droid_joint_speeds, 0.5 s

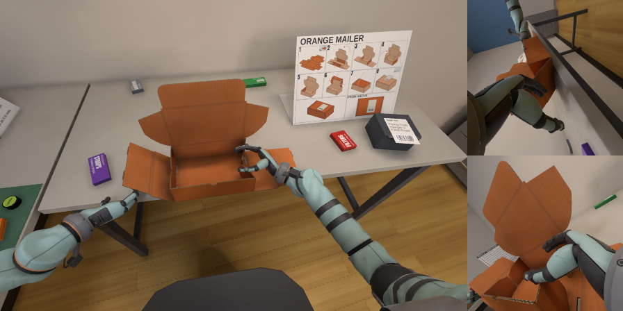R joints 11 21 -16 87 130 -42 -2, 466 -88 75, 0 100 -4, 100 0 9, 56, tips 19 6 105, 18 74 106, 7 74 105. L joints 12 75 -51 123 -48 -20 50, 407 247 55, 85 5 -52, -13 98 -12, 62, tips 13 -2 105, 18 -76 105, 4 -77 105. Torso joints 286. Base. Head -8 49. Camera 107 -10 586, 59 -10 -80, -15 -99 1

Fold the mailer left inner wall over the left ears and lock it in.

[0.00, -0.01, 0.00, -0.02, 0.01, -0.01, -0.01, 0.27, 0.000, 0.000, 0.000, 0.000, 0.000, 0.000, 0.000, 0.000, 0.000, -0.28, -0.48, 0.92, -0.42, -0.59, 1.74, -0.27, 0.23, 0.000, 0.000, 0.000, 0.000, 0.000, 0.000, -0.002, 0.002, 0.002, 0.003, 0.000, 0.000, 0.000, 0.00, 0.00]
